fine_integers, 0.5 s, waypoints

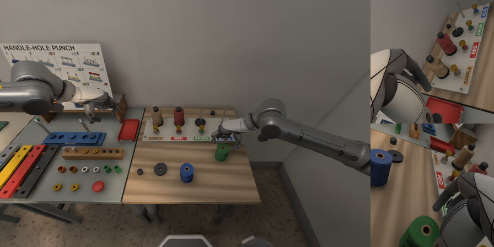R 504 -165 97, -12 6 -99, 43 90 0, 42, tips 12 11 130, 16 91 131, 7 47 80, -11 44 71. L 548 300 223, 0 0 -100, -70 71 0, 24, tips 15 -23 122, 17 -79 124, 7 -47 80, -11 -43 71. Base. Head 0 48. Camera 134 0 650, 67 0 -74, 0 -100 0
50379,-16532,9724,-6603,-29353,-441,4211,1241,1070,13009,1641,9088,13108,669,4712,7992,-1054,4358,7115,54824,30030,22277,11888,-29060,48,2353,1519,-2300,12185,1678,-7861,12365,708,-4686,8001,-1066,-4311,7139,0,0,0,-20,8370

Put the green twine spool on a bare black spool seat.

50480,-16499,7128,-6595,-29348,-439,4217,1248,1059,13009,1643,9104,13110,670,4714,8002,-1048,4366,7034,54794,30075,22333,11872,-29064,70,2383,1510,-2250,12168,1681,-7888,12361,709,-4687,8011,-1068,-4310,7149,0,-28,-2,-23,8370
